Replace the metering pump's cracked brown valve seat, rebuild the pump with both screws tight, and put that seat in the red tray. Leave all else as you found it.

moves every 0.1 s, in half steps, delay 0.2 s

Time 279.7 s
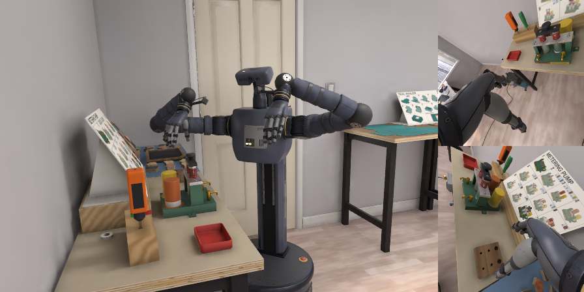C512 R456566587500600500452500413096t515488623i521606624m504606625r487607622l472604602e420554662 L547556531500600500548500588096t515512623i521394624m504394625r487393622l472396602e633541545

hold
R500496500 L500496500
R500488500e500488500 L500488500e500488500
R500476500e500476500 L500476500e500476500
R501466501e500466500 L501466501e500466500
R501456501e500460500 L501456501e500460500
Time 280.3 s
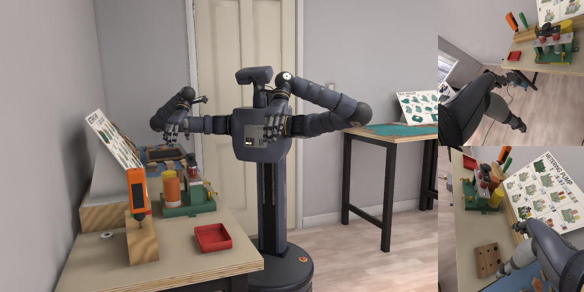C512 R456564587500600500452500413096t515488623i521606624m504606625r487607622l472604602e420553662 L547554531500600500548500588096t515512623i521394624m504394625r487393622l472396602e633540545

R500450500e500456497 L500450500e497456500
R500454500e500458497 L500452500e497456500
R500458500e500458500 L499460501e500458500
R500460500e500460500 L500462500e500460500
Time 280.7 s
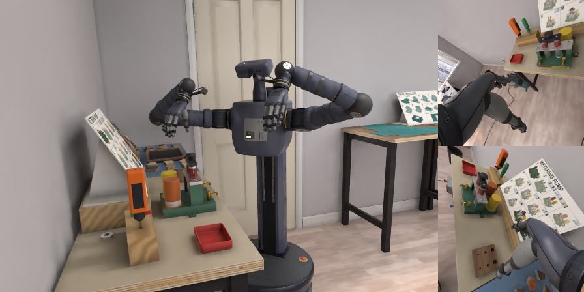C512 R456554587500600500451500413096t515488623i521606624m504606625r487607622l472604602e420544661 L547544531500600500548500588096t515512623i521394624m504394625r487393622l472396602e632532545

R500460500e500460500 L500460500e500460500
R500462500e499462501 L500462500e500462500
R500462500e500462500 L500462500e500462500
R500464500e500462500 L500462500e500462500
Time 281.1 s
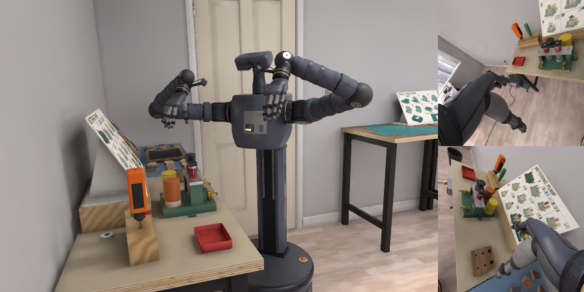C512 R456545587500600500452500413096t515488623i521606624m504606625r487607622l472604602e420535661 L547535531500600500548500588096t515512623i521394624m504394625r487393622l472396602e632522545

R500462500e500462500 L500460500e500462500
R501464501e499464501 L500464500e500464500
R501462501e500462500 L501464501e500464500
R500462500e499462501 L501464501e501462501
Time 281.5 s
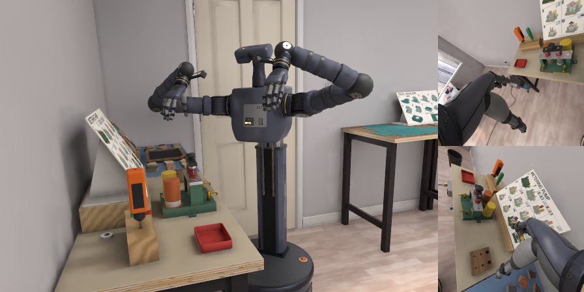C512 R456536587500600500451500413096t515488623i521606624m504606625r487607622l472604602e420527661 L547526531500600500548500588096t515512623i521394624m504394625r487393622l472396602e632514545

R500462500e500462500 L500462500e500462500
R499464501e500464500 L500464500e500462500
R500462500e500462500 L500462500e500460500
R500462500e499460501 L500462500e500462500
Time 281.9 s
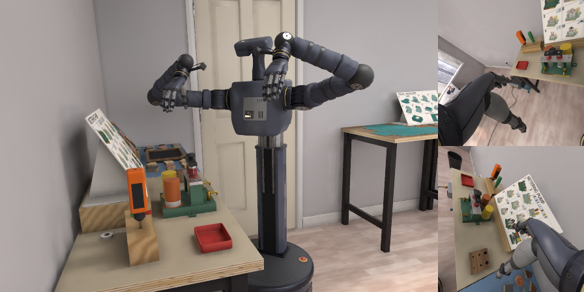C512 R456528587500600500451500413096t515488623i521606624m504606625r487607622l472604602e420518661 L547518531500600500548500588096t515512623i521394624m504394625r487393622l472396602e632506545

R500470500e499464504 L500470500e503466500
R500482500e499478504 L500484500e503476500
L500494500
R500500500
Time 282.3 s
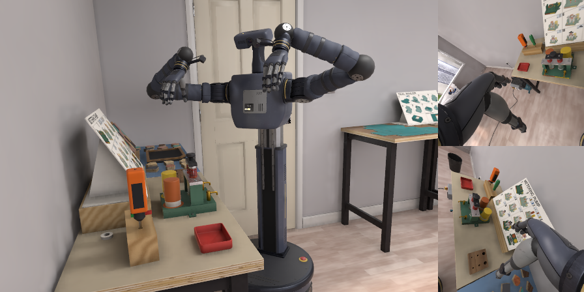C512 R456521587500600500452500413096t515488623i521606624m504606625r487607622l472604602e420510662 L547511531500600500548500587096t515512623i521394624m504394625r487393622l472396602e632497545

hold
hold
hold
B500500501
B502500508
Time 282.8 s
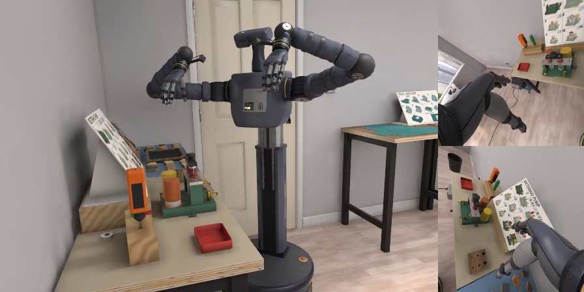C512 R456521587500600500451500413096t515488623i521606624m504606625r487607622l472604602e420509662 L547511531500600500548500588096t515512623i521394624m504394625r487393622l472396602e633496545

B506500520
L501500499 B510500533
R503500494 L504502496 B513500544
B515501554
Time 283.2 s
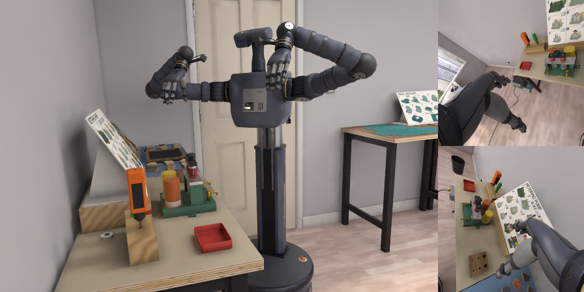C512 R458520582500600500455500411096t515488623i521606624m504606625r487607622l472604602e419509657 L551510530500600500545500589096t515512623i521394624m504394625r487393622l472396602e635496546

R503500497 B517501562
B520501567
R503498500 B521501571
L501500499 B522502575
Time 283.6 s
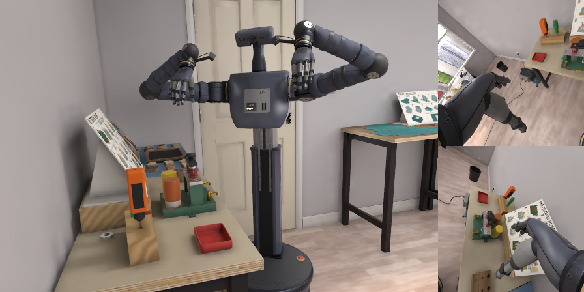C512 R471521559500600500471500404096t515488623i521606624m504606625r487607622l472604602e419509629 L572511524500600500529500596096t515512623i521394624m504394625r487393622l472396602e650496554

B522502576
B521502573
B520501568
B519501563
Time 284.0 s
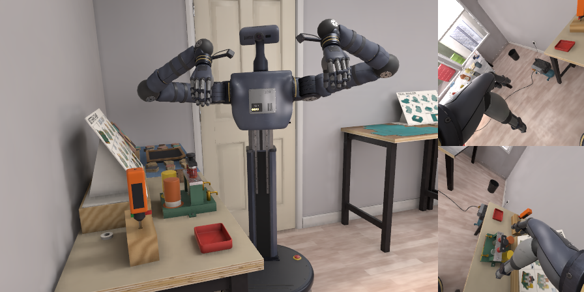C512 R493521532500600500494500400096t515488623i521606624m504606625r487607622l472604602e426509588 L599511521500600500506500600096t515512623i521394624m504394625r487393622l472396602e668496568

B516501557
R497500500 B513501549
B511501537
L499498501 B508501525
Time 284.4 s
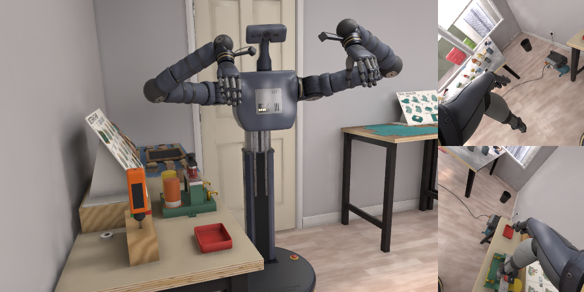C512 R515520514500600500513500401096t515488623i521606624m504606625r487607622l472604602e440509556 L622511524500600500487500599096t515512623i521394624m504394625r487393622l472396602e681496584

B504500513
R493500502 L493498499 B503500503
L493498502 B507500500
B514500499
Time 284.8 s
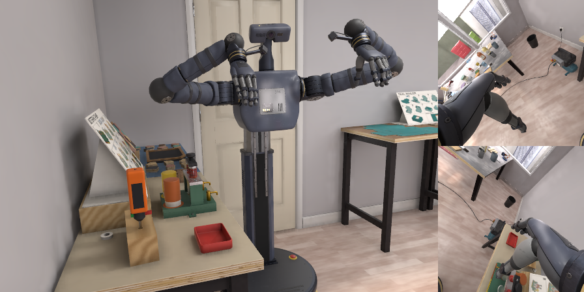C512 R524520509500600500519500402096t515488623i521606624m504606625r487607622l472604602e447509543 L630511525500600500481500598096t515512623i521394624m504394625r487393622l472396602e686496591

B521500499
B529500499
B536500499
B543500499
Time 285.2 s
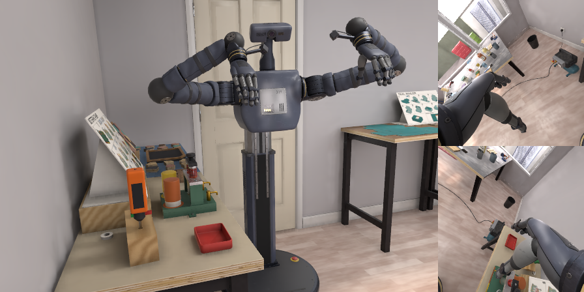C512 R524520503500600500519500402096t515488623i521606624m504606625r487607622l472604602e448509538 L630510519500600500481500598096t515512623i521394624m504394625r487393622l472396602e686496585

B548500498
B553500498
B558500499
B562500499
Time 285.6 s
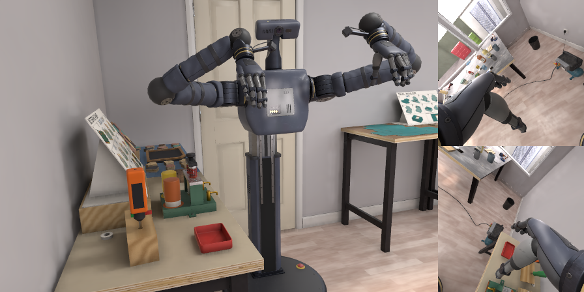C512 R528520483500600500519500402096t515488623i521606624m504606625r487607622l472604602e451509520 L634511499500600500481500598096t515512623i521394624m504394625r487393622l472396602e690496567

B565500499
B568500499
R500500500 B569500499
B570500499
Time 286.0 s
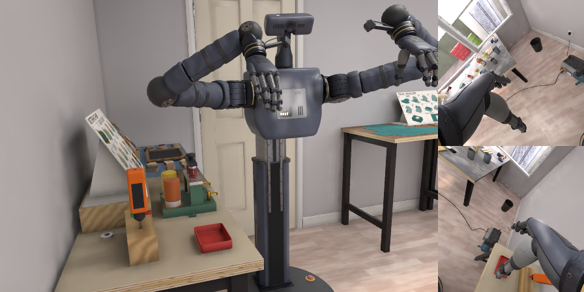C512 R533520456500600500519500402096t515488623i521606624m504606625r487607622l472604602e456509494 L639511471500600500481500598096t515512623i521394624m504394625r487393622l472396602e695496540

B570500499
B570500499
B568500499
B566500499
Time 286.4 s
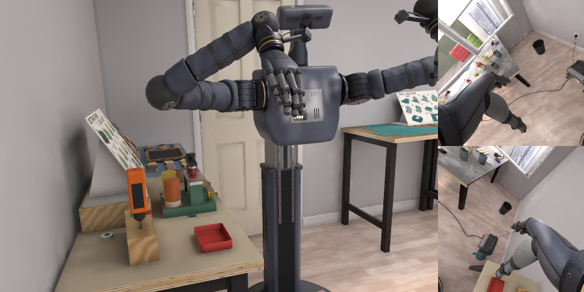C512 R539520425500600500518500402096t515488623i521606624m504606625r487607622l472604602e462509464 L644511440500600500481500598096t515512623i521394624m504394625r487393622l472396602e701496509

B562500499
B558500499
B554500500
B549500500
